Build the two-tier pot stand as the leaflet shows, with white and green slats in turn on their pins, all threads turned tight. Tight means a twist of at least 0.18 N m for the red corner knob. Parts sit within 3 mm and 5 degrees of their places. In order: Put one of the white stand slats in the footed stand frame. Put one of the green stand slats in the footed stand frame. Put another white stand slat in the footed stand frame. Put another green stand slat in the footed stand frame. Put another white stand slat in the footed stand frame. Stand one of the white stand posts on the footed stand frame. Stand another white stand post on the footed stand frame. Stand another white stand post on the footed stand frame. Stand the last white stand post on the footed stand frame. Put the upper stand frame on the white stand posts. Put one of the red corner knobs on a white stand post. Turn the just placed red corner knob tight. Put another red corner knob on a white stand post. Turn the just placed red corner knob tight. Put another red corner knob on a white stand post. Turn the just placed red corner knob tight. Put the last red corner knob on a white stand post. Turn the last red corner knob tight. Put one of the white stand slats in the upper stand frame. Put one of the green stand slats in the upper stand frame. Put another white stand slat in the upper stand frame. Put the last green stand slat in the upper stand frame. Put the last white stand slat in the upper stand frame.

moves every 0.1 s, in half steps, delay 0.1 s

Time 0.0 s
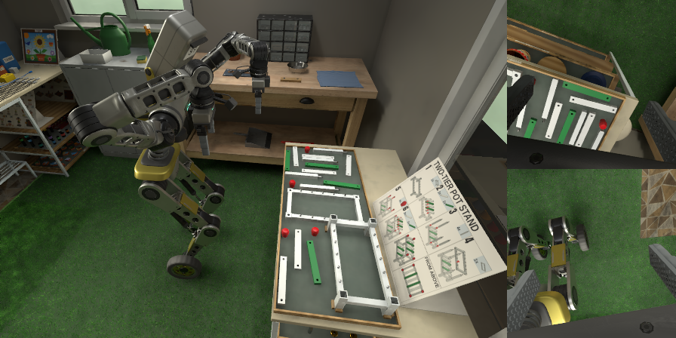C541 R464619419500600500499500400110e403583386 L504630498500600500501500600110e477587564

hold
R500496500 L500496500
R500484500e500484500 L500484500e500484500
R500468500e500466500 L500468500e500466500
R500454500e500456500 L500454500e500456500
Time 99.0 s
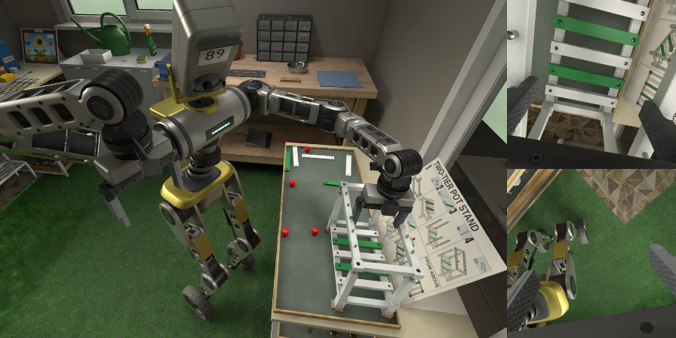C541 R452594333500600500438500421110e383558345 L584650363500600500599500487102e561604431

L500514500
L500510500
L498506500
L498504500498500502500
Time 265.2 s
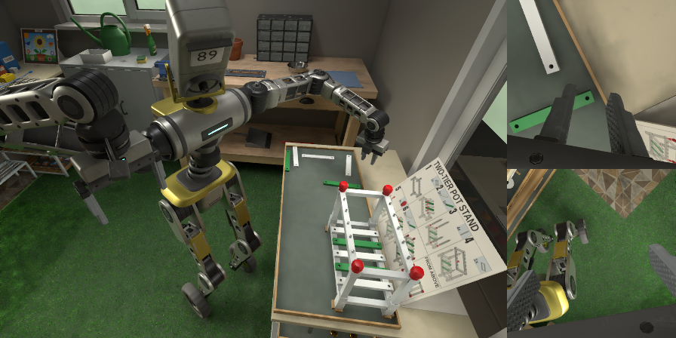C541 R443594334500600500431500427110e376559351 L618677466517597520575501434031e562607507

L465588590512432493500
L476574568508456496500
L487554543504478498500
L493530520
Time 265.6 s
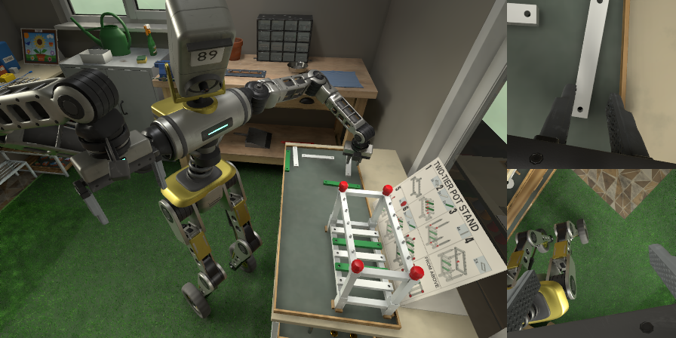C541 R443594334500600500431500427110e376559351 L612695483510594532596500470031e560610510

L498510506500498500500
hold
L500498498
L500502498
L500518502
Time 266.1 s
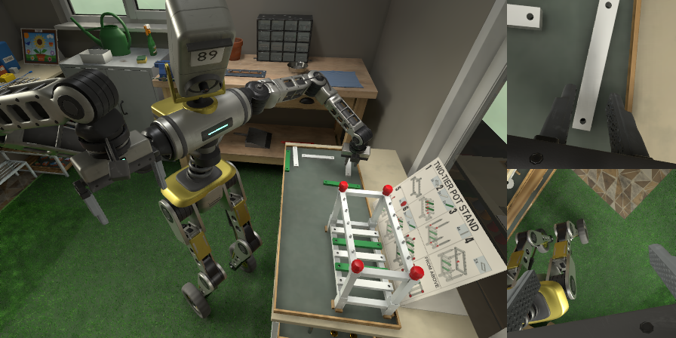C541 R443594334500600500431500427110e376559351 L611697485510594533596500472031e560610510

L500536506
L500542508e513504483
L502538506e511506483
L504520502
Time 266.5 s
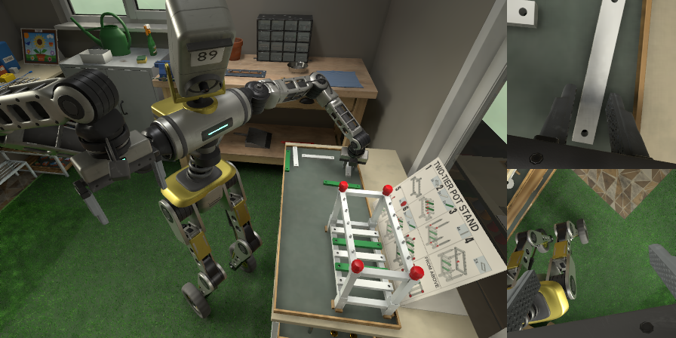C541 R443594334500600500431500427110e376559351 L611704486510594533596500472031e561611508

hold
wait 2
L500500500
L500500500500500500469
hold
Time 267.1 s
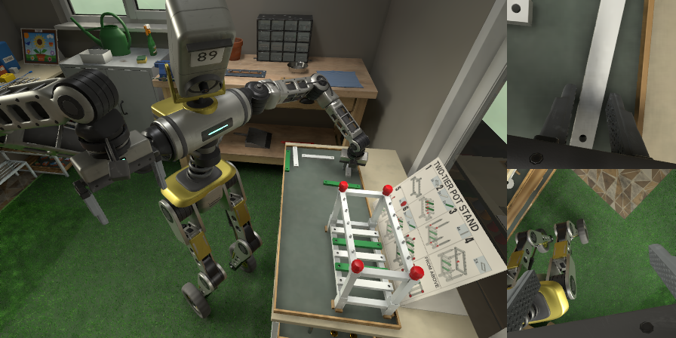C541 R443594334500600500431500427110e376559351 L611706486510594533596500472031e562612507

hold
hold
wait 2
L498480496
L498456492500502500500
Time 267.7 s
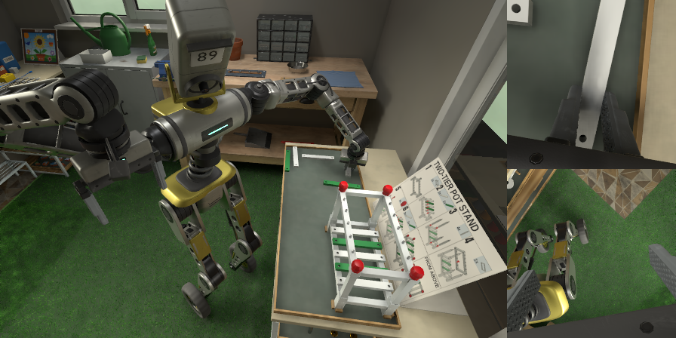C541 R443594334500600500431500427110e376559351 L611706486510594533596500472021e562612507

L497436486500506500500
L495426480500510502500
L494422470500512502500
L492424460500514500500
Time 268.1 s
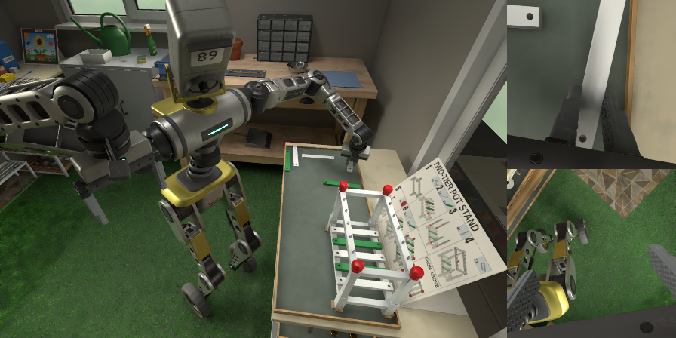C541 R443594334500600500431500427110e376559351 L611694483511594532595500468021e559609511

L489430453500518500500
L487436447500518500500
L484440441500518500500
L484444437500520500500
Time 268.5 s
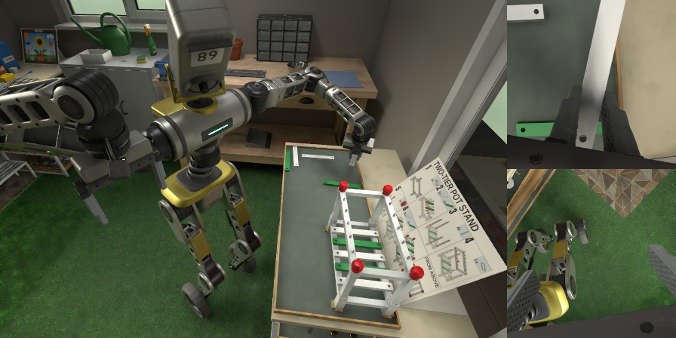C541 R443594334500600500431500427110e376559351 L608678473515594530590500457021e558607512

L484448435502522500500
L484450431500522502500
L484452429500522502500
L483456427500524500500
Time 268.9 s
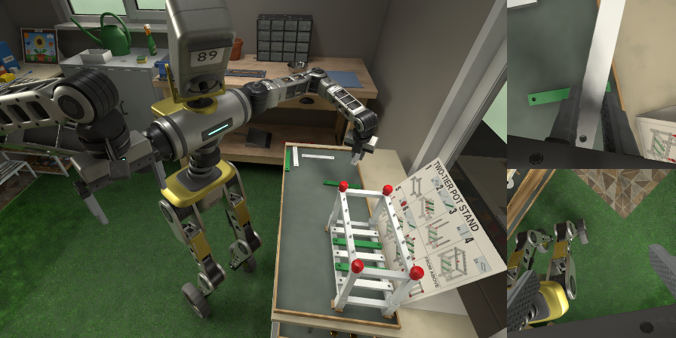C541 R443594334500600500431500427110e376559351 L605666459519594528582500443021e562606508

L481460425500524500500e526490460
L481462425500524500500
L481462423500524500500
L481464423500526500500
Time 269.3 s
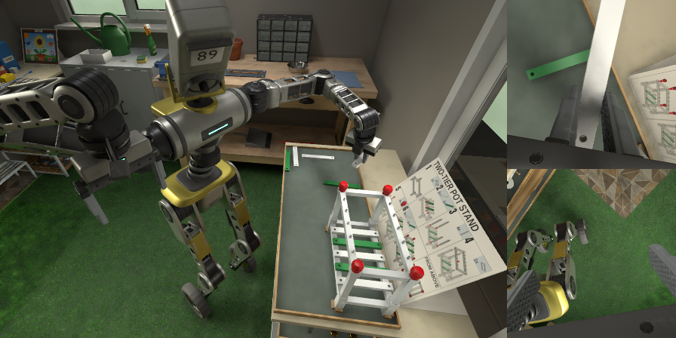C541 R443594334500600500431500427110e376558351 L601657443524594524571500429021e567605499

L481466421500526500500
L481470421500526500500
L481470421500526500500
L479470419498526500500
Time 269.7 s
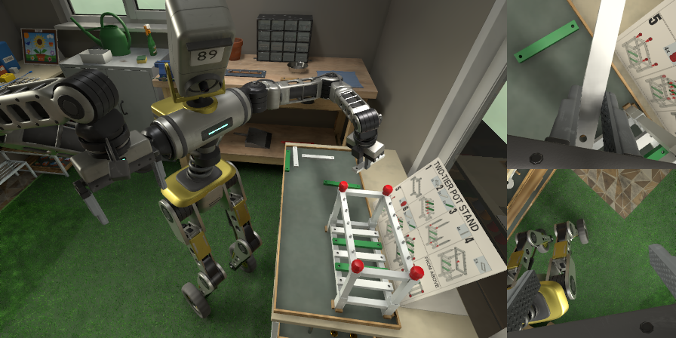C541 R443594334500600500431500427110e376559351 L596650426528594519555500417021e572604487

L479474419498526500500e512484435
L479476419500526500500e508480437
L479476417500526500500
L479478417500524500500
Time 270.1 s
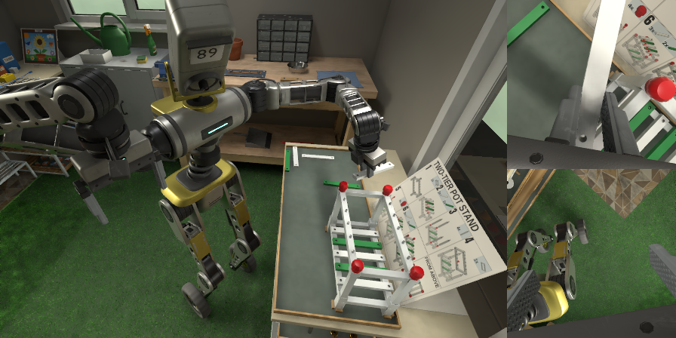C541 R443594334500600500431500427110e375558351 L592644408531594513538500408021e574600473

L479478417498524500500
L477482417498524498500
L477484415500524498500
L479486415500522500500
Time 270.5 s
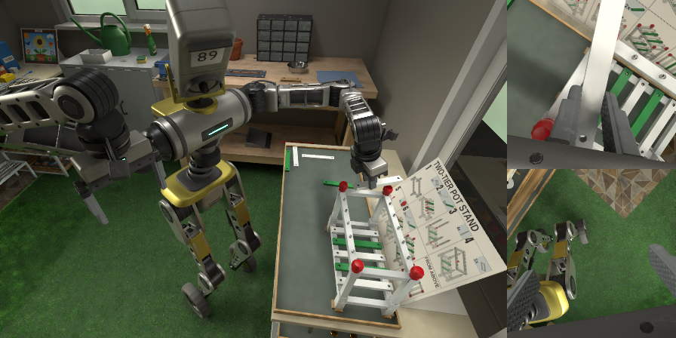C541 R443594334500600500431500427110e376559351 L587639390533594507521500402021e574598458

L479488417500520500500
L477492417498520500500
L477494415498520498500
L477498415500518498500
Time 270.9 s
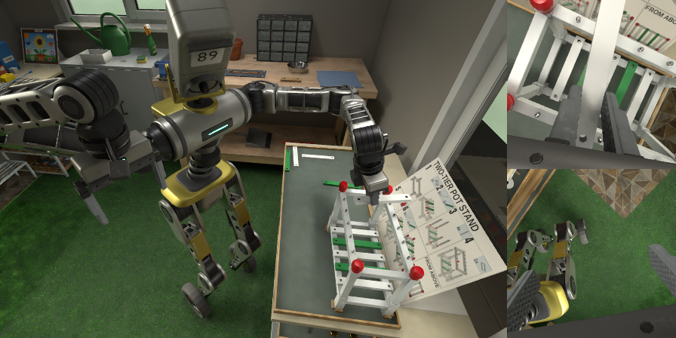C541 R443594334500600500431500427110e376559351 L582637372534594502505500400021e571597442

L477504415500516500500
L477510417498516500500e464498432
L479522421498514500500e460498434
L481532427498510498500e460510442
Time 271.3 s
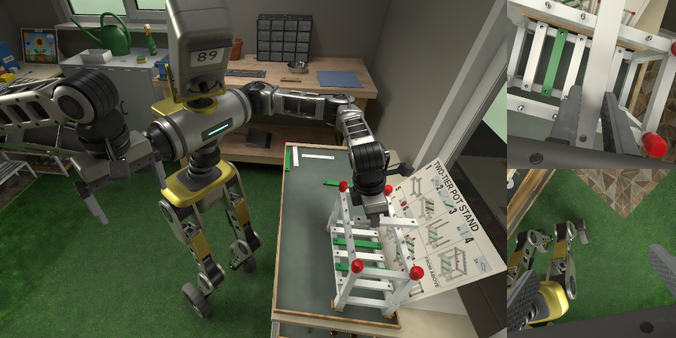C541 R443594334500600500431500427110e376559351 L577638354534594498492500400021e563596427

L487540447498506498500
L492544468
L497532488500502500500
hold
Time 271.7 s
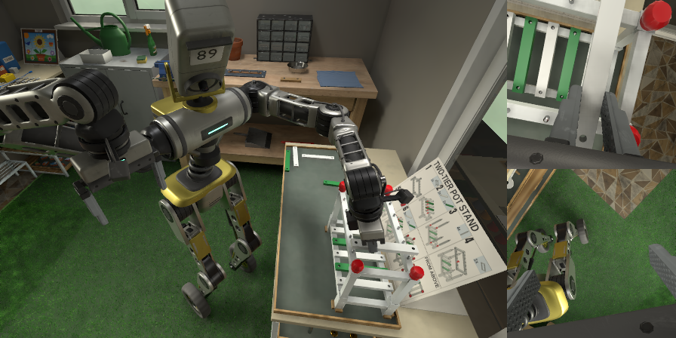C541 R443594334500600500431500427110e375558351 L574646342534594495487500401021e556599417

hold
hold
L500508500
L502518498
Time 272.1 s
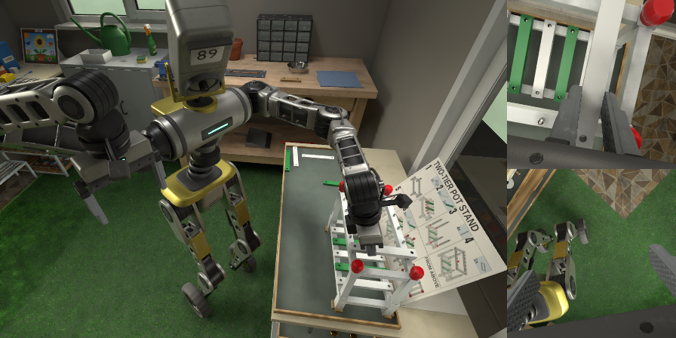C541 R443594334500600500431500427110e375558351 L574647342534594495486500401021e556600416

L502522498
L500520500
hold
L500504500
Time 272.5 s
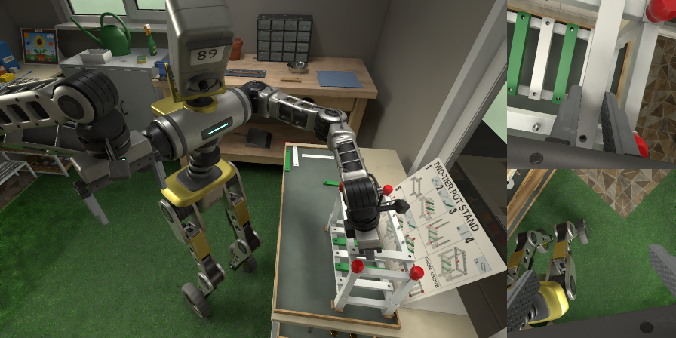C541 R443594334500600500431500427110e375558351 L574651341534594495487500401021e556602416

L500502500502500500500
hold
hold
L500502500500500500510
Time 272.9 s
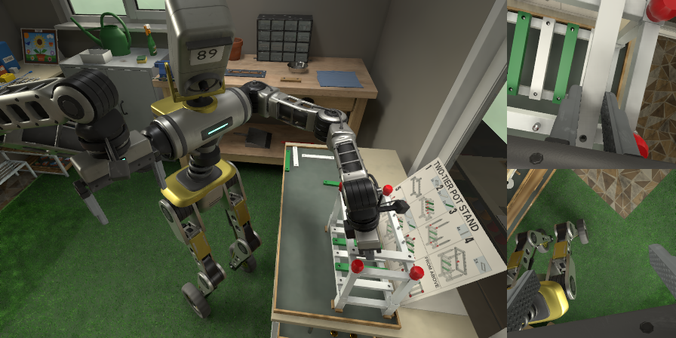C541 R443594334500600500431500427110e375558351 L574651341534594496487500401021e556602416

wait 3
L500500500
hold
hold
L494482504
L491464515
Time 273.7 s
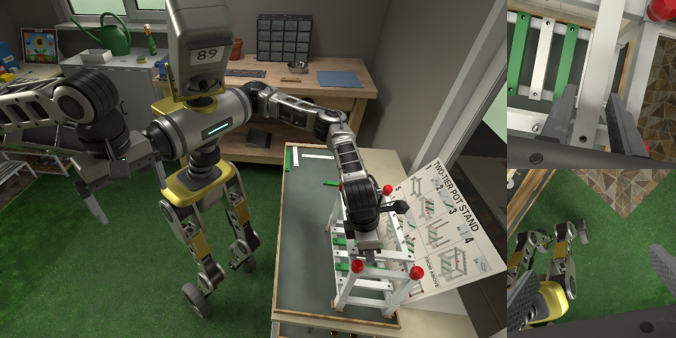C541 R443594334500600500431500427110e375558351 L574652341534594496487500401031e556603416

L501456550500500502500
L515462587500500504500
L527474615500502508500e565488610
L532482626503502510500e558492621
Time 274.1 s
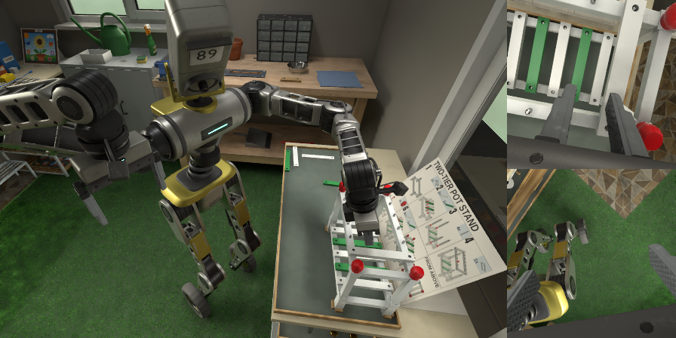C541 R443594334500600500431500427110e375558351 L574644352533594496486500401031e563599426

L534492632503502510500e546498623
L536498632503502510500
L536506632503502512500
L536510632503502512500
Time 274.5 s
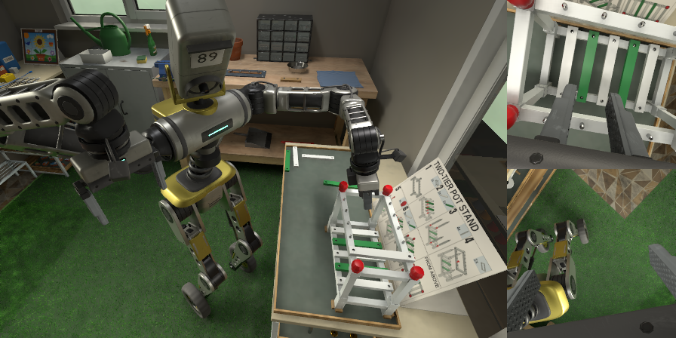C541 R443594334500600500431500427110e376559351 L581641379527596496484500401031e574599453

L536518630503502512500
L536524630503502512500
L534532628503502514500
L534540624503502512500e469508608
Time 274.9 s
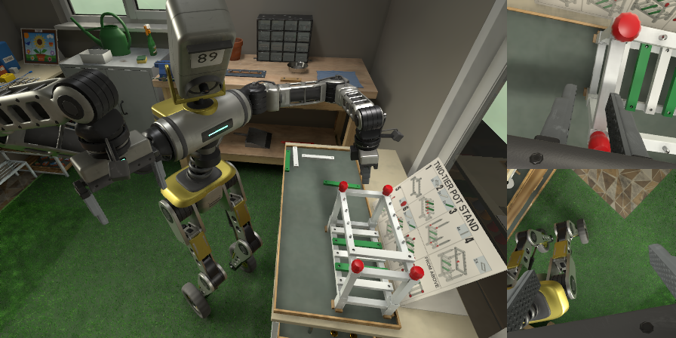C541 R443594334500600500431500427110e376559351 L589645407519598496483500401031e573603480

L533548620503502512500
L533558616503502512500
L531570610505502510500
L528582602503502510500
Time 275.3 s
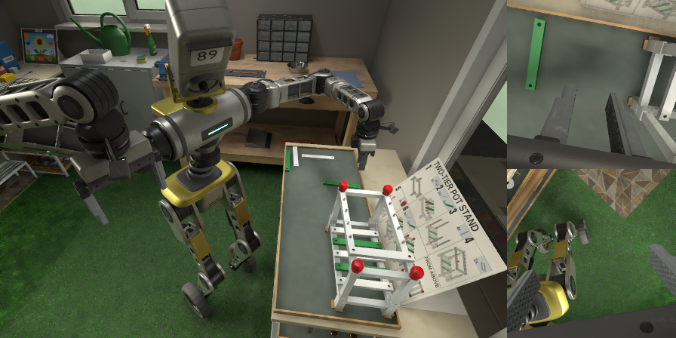C541 R443594334500600500431500427110e376559351 L597655433509600497481499402031e566605502

L526594589503502510500
L523606575502502508500
L515616555502502506500
L510618539500502504500
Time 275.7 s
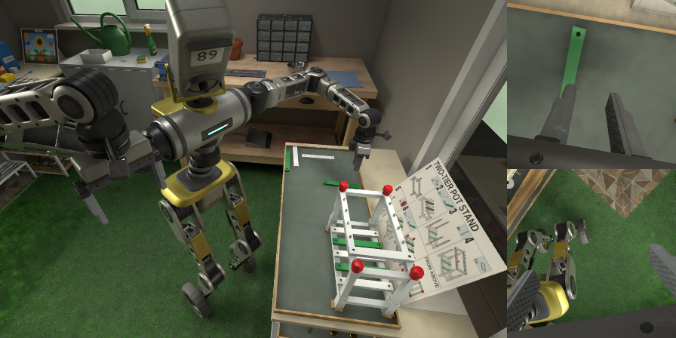C541 R443594334500600500431500427110e376559351 L602675452502600499479500402031e560607511

L505598520500500502500
L502568508
L500534502
L500512500
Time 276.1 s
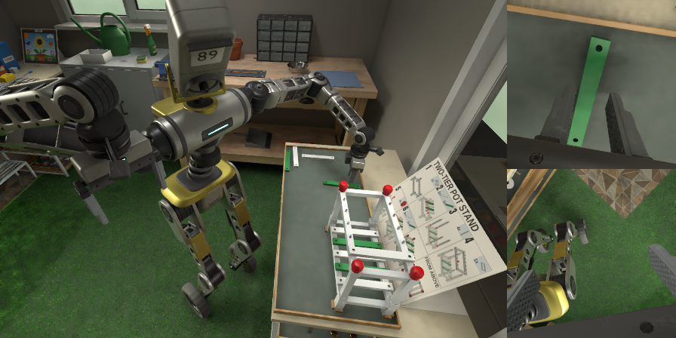C541 R443594334500600500431500427110e376559351 L604696458500600500479500402031e561611508

hold
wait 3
L500498500
hold
L500498500
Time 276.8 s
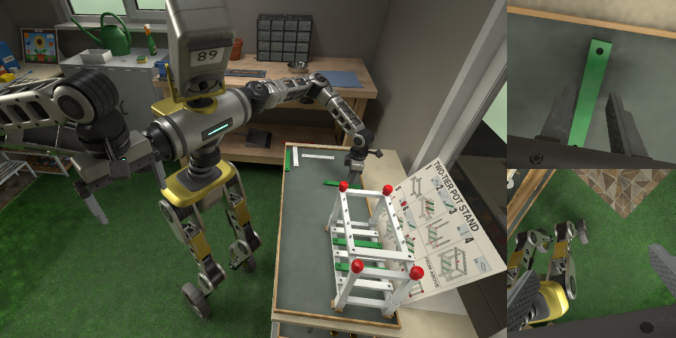C541 R443594334500600500431500427110e376559351 L604698458500600500479500402031e562611508

hold
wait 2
L500522500
L500542500
L500548500
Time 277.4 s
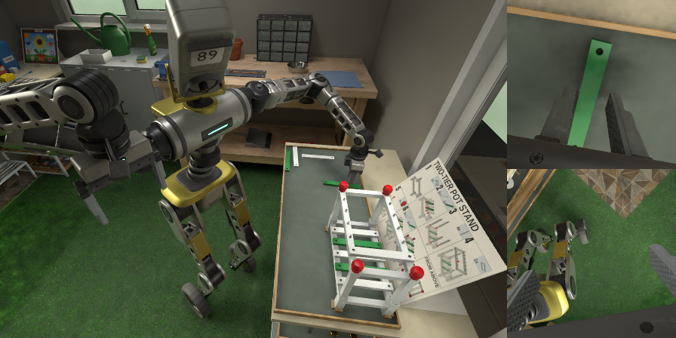C541 R443594334500600500431500427110e376559351 L604699458500600500479500402031e562612507

L500538500e509506485
L498522500
hold
hold
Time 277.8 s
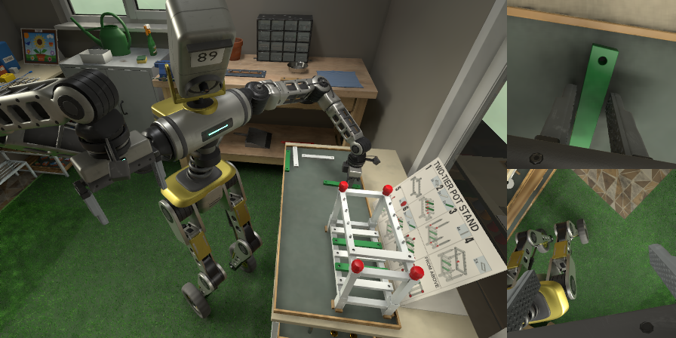C541 R443594334500600500431500427110e376559351 L604707458500600500479500402031e564613504

hold
L500500500500500500469
hold
hold
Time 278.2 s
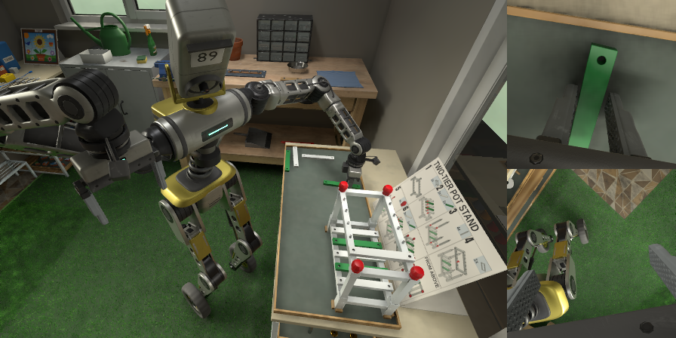C541 R443594334500600500431500427110e376559351 L604707458500600500479500402021e564613504

hold
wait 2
L502480500
L500456500500496500500
L500426496500482500500
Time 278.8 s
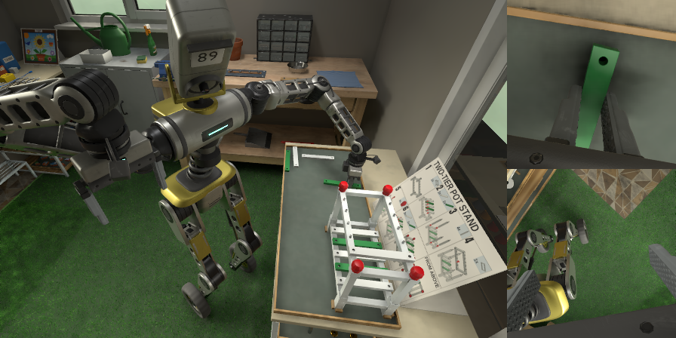C541 R443594334500600500431500427110e376559351 L604704458500600500480500402021e563613505

L497404490500464502500
L495388480500448502500
L492382468500438500500
L489382455500428500500
